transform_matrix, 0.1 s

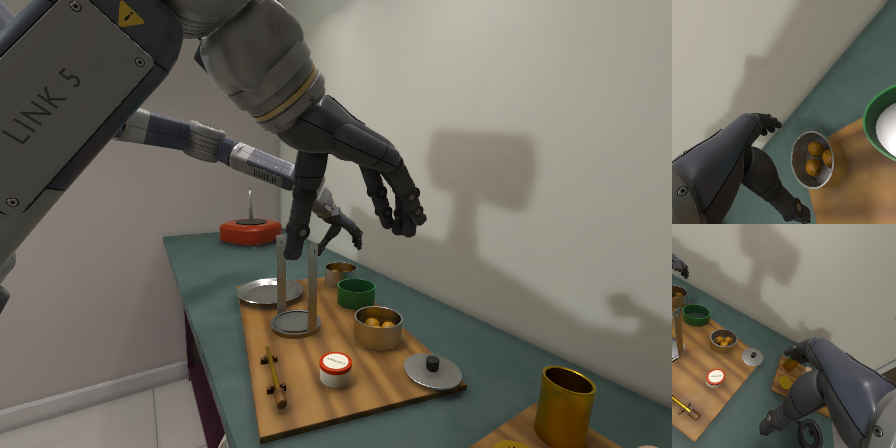R 516 -197 291, 11 21 -97, 95 26 16, 96, tips 15 -12 123, 21 106 124, 4 106 125, -13 107 122, -28 104 102. L 663 380 113, -4 29 -96, -96 -28 -5, 96, tips 15 22 118, 21 -112 120, 4 -114 121, -12 -115 117, -28 -112 97. Base. Camera 427 -509 360, 24 95 -18, 97 -24 2
right matrix: -0.289 0.951 0.109 0.516 0.942 0.262 0.207 -0.197 0.169 0.162 -0.972 0.291; gripper: 0.096; thumb: 0.015 -0.012 0.123; index: 0.021 0.106 0.124; middle: 0.004 0.106 0.125; ring: -0.013 0.107 0.122; little: -0.028 0.104 0.102
left matrix: 0.286 -0.957 -0.036 0.663 -0.913 -0.284 0.293 0.380 -0.291 -0.051 -0.955 0.113; gripper: 0.096; thumb: 0.015 0.022 0.118; index: 0.021 -0.112 0.120; middle: 0.004 -0.114 0.121; ring: -0.012 -0.115 0.117; little: -0.028 -0.112 0.097
base: 0.000 0.000 0.000

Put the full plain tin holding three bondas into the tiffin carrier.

right matrix: -0.289 0.951 0.110 0.516 0.942 0.262 0.207 -0.198 0.168 0.163 -0.972 0.291
left matrix: 0.250 -0.965 0.082 0.666 -0.946 -0.225 0.234 0.377 -0.208 -0.136 -0.969 0.107; thumb: 0.017 0.021 0.118; index: 0.021 -0.114 0.120; little: -0.028 -0.113 0.096
